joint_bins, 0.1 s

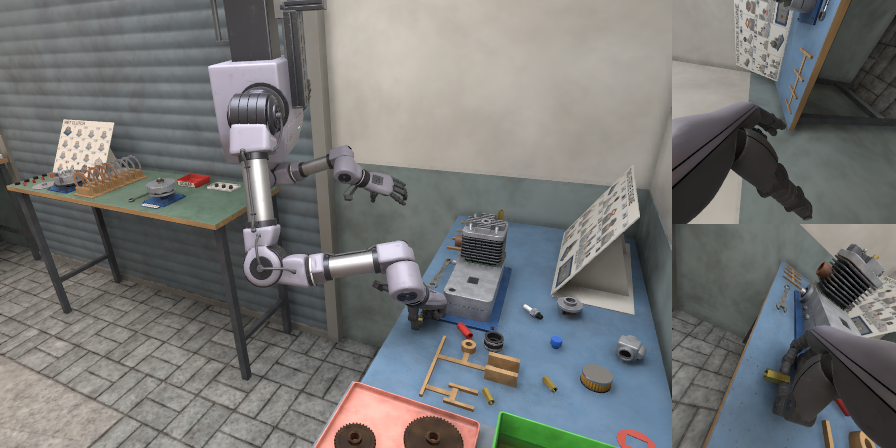R joints -2 21 100 54 -74 -54, 430 -289 -3, 2 5 -100, 57 82 5, 3, tips 15 32 108, 22 55 108, 5 44 71, -11 40 63, -27 38 57. L joints -30 12 139 158 60 165, 344 282 110, 24 63 -74, -96 26 -8, 96, tips 15 12 123, 26 -105 124, 5 -106 125, -16 -106 122, -40 -102 103. Torso joints 482. Base. Camera 346 -1209 707, -12 90 -42, 99 11 -6

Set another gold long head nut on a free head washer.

128 128 128 128 128 128 0 128 128 128 128 128 128 128 128 128 128 128 128 128 128 127 128 128 128 128 128 128 255 128 128 128 128 128 128 128 128 128 128 128 128 128 128 128 128 128 128 128
